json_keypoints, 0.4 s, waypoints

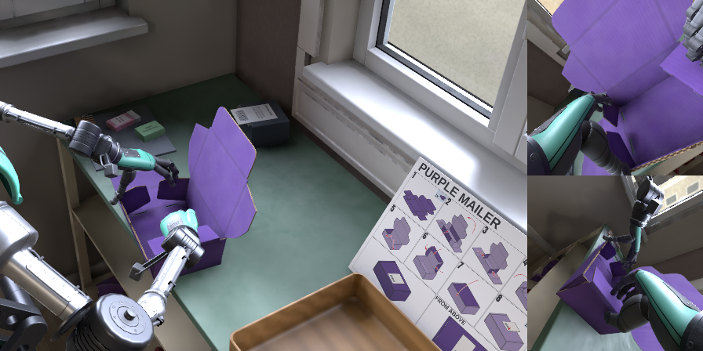R 462 -89 83, 43 21 -88, 7 96 26, 32, tips 15 26 125, 21 72 126, 4 73 126, -12 68 121, -27 69 109. L 472 125 71, 10 -1 -100, -99 8 -10, 96, tips 16 33 110, 21 -113 120, 3 -126 114, -12 -113 118, -28 -110 98. Base. Camera -32 -1057 1141, 45 64 -62, 83 -55 5
{"right": {"points": [409.7, -113.9, 188.5, 460.1, -114.1, 76.5, 463.5, -64.2, 90.0], "thumb": [15.4, 25.8, 124.8], "index": [21.2, 72.3, 125.5], "middle": [4.2, 72.6, 125.5], "ring": [-12.2, 67.6, 121.2], "little": [-27.3, 69.4, 109.0]}, "left": {"points": [460.7, 126.0, 190.5, 414.9, 128.9, 65.3, 530.0, 120.2, 76.8], "thumb": [15.5, 33.3, 109.8], "index": [21.2, -112.8, 120.3], "middle": [3.4, -126.5, 114.4], "ring": [-12.5, -113.3, 117.9], "little": [-28.0, -110.2, 98.1]}, "base": [0.0, 0.0, 0.000]}

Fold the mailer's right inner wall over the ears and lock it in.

{"right": {"points": [410.9, -113.4, 187.4, 461.2, -113.0, 75.6, 464.5, -64.6, 88.6], "thumb": [15.4, 26.8, 124.6], "index": [21.5, 71.0, 125.3], "middle": [4.2, 72.1, 125.1], "ring": [-12.2, 68.0, 121.3], "little": [-27.4, 70.0, 109.0]}, "left": {"points": [460.1, 125.8, 185.3, 412.5, 128.6, 60.9, 527.7, 120.0, 70.6], "thumb": [15.1, 29.7, 111.6], "index": [21.2, -104.6, 124.6], "middle": [4.4, -112.3, 121.3], "ring": [-12.5, -107.2, 121.6], "little": [-28.1, -105.0, 102.0]}}
